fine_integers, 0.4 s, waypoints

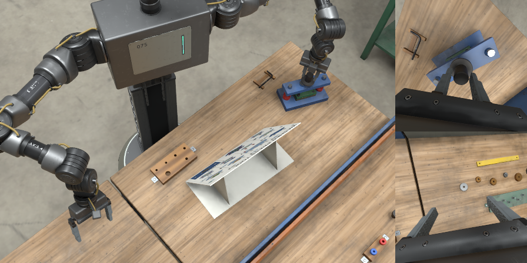R 560 -391 272, 40 -11 -91, 35 -90 26, 110. L 212 610 159, 0 0 -100, 73 68 0, 39. Base. Camera 1067 -245 1679, -45 18 -88, 36 93 1
55954,-39095,27164,28296,6047,5653,11000,21213,60951,15914,-12474,-28783,0,3904,0,0,0

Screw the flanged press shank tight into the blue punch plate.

55968,-39113,27141,28289,6043,5670,11000,21220,60995,15969,1652,-31337,18,3904,-10,0,3
